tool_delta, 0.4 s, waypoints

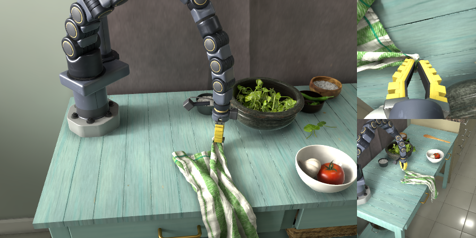R 119 631 797, 0 100 -1, 21 1 98, 0. Camera 669, 0 58 81, 100 0 0

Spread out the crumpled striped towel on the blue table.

R542547501499499467501
